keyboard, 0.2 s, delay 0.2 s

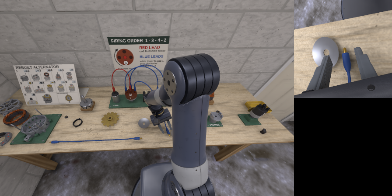R 118 602 320, 41 84 -35, -91 34 -25, 41. Base. Head -2 46. Camera 663, 0 72 69, 100 0 0

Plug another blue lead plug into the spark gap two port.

> d4 f13 w4 e1 x9
